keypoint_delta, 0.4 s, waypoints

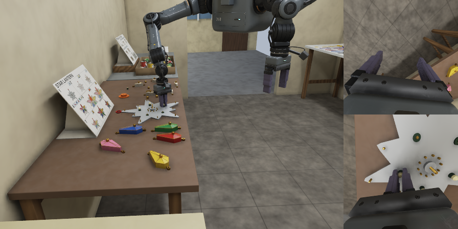R -68 520 1381, 0 100 0, -86 0 -52, 13. L 399 301 953, 0 100 0, -81 0 -59, 94. Base. Camera 545, -1 39 92, 100 4 0

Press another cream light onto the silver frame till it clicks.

R501504499511500508486500492 L500500500 B500500500
